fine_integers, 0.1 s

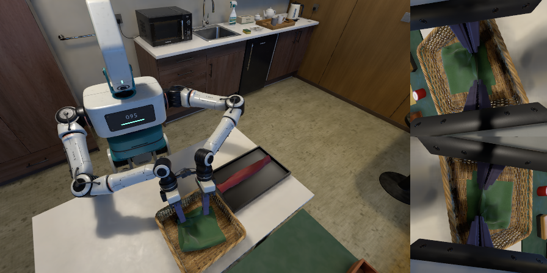R 537 73 817, 42 9 -90, 90 -10 41, 2. L 549 177 816, 39 -13 -91, -91 10 -41, 3. Base. Camera 903 -22 1651, -64 33 -69, 43 90 3
53746,7318,81729,21073,19388,5619,215,54858,17734,81633,-19045,21581,-5407,298,0,0,0

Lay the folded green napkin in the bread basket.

53633,7290,81408,21091,19390,5585,0,54745,17743,81367,-19038,21584,-5410,0,-23,0,-1
